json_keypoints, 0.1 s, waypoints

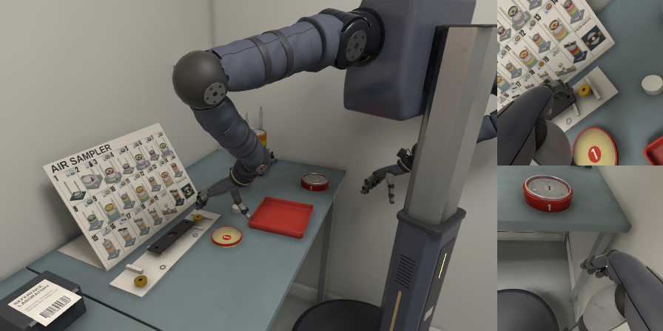R 150 -201 -13, -7 37 -93, 100 -3 -8, 96, tips 15 -12 123, 21 106 124, 4 106 125, -13 107 122, -28 104 102. L 283 387 72, 0 0 -100, -90 -43 0, 96, tips 15 31 112, 21 -124 112, 4 -124 113, -12 -125 110, -29 -121 89. Camera -404 827 572, 73 -56 -40, -61 -79 -1
{"right": {"points": [158.0, -245.6, 98.4, 92.1, -199.6, -7.9, 207.6, -202.5, -17.5], "thumb": [14.9, -12.1, 123.1], "index": [21.1, 105.7, 124.2], "middle": [4.0, 106.4, 125.3], "ring": [-12.5, 106.7, 121.6], "little": [-28.2, 104.4, 102.2]}, "left": {"points": [282.7, 386.5, 192.0, 230.3, 361.6, 72.0, 334.8, 412.0, 72.0], "thumb": [14.5, 30.8, 112.4], "index": [21.0, -123.9, 112.5], "middle": [4.1, -124.5, 113.3], "ring": [-12.3, -124.8, 109.5], "little": [-29.2, -120.8, 88.6]}}

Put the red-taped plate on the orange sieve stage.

{"right": {"points": [157.2, -245.1, 98.9, 92.5, -199.4, -8.3, 208.1, -202.3, -16.6], "thumb": [14.9, -12.0, 123.1], "index": [21.1, 105.6, 124.3], "middle": [3.9, 106.3, 125.3], "ring": [-12.6, 106.7, 121.6]}, "left": {"points": [260.4, 399.3, 188.3, 207.9, 374.2, 68.4, 312.2, 425.0, 68.2], "thumb": [14.6, 31.0, 112.3], "index": [21.1, -124.1, 112.4], "middle": [4.1, -125.1, 112.5], "ring": [-13.2, -125.0, 109.8], "little": [-28.6, -120.2, 89.6]}}
